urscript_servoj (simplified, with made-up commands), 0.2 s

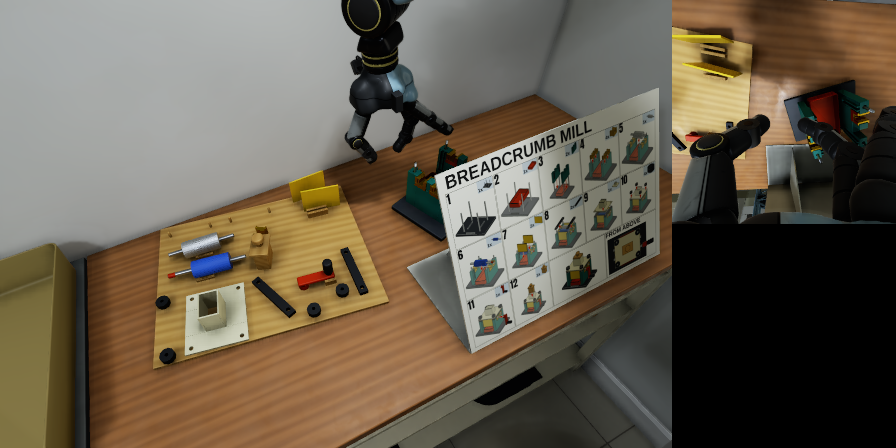R joints 28 49 39 98 -44 50 126, 757 -30 171, 0 -7 -100, -7 -100 7, 37, tips 0 -31 176, 30 123 158, 0 29 178, -30 125 157. Torso joints 625. Base. Camera 220 311 653, 62 -25 -74, -45 -89 -8
servoj([0.4954, 0.8518, 0.6886, 1.7048, -0.7695, 0.8780, 2.1936])
rq_move(192)
set_thumb([0.000, -0.031, 0.176])
set_index([0.030, 0.123, 0.158])
set_middle([0.000, 0.029, 0.178])
set_ring([-0.030, 0.125, 0.157])
set_torso([0.625])
set_base([0.000, 0.000, 0.0000])

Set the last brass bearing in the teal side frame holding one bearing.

servoj([0.3807, 0.8778, 0.6584, 1.6595, -0.7373, 0.8832, 2.3681])
rq_move(193)
set_thumb([0.000, -0.032, 0.175])
set_index([0.030, 0.126, 0.157])
set_middle([0.000, 0.030, 0.178])
set_ring([-0.030, 0.124, 0.157])
set_base([0.000, 0.000, 0.0001])
